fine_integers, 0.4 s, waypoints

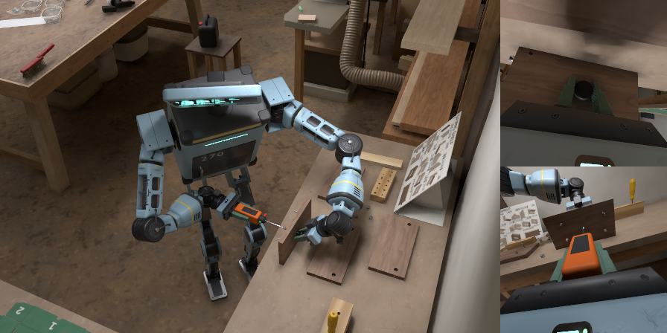R 304 25 843, 78 63 1, 63 -78 -2, 42. L 478 167 841, -54 -45 -71, 63 -77 0, 30. Base. Camera 1560 -361 2312, -70 22 -68, 35 94 -5
30380,2492,84289,-18212,-6272,-18258,4183,47798,16680,84121,25313,8992,-10405,3034,0,0,0

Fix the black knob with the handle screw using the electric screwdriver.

30940,2985,84396,-18177,-6265,-18286,3185,47789,16675,84138,25313,8989,-10404,44,5,15,1
